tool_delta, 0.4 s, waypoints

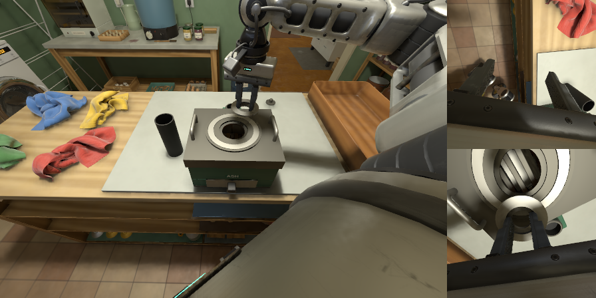R 61 263 382, 0 100 1, -94 0 34, 25. L -405 181 93, -14 97 21, 29 -16 94, 81. Base. Head -34 50. Camera 470, 0 77 64, 100 0 0

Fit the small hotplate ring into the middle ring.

R558513506500500466504 L500500500500500500500 B500500500 E500500
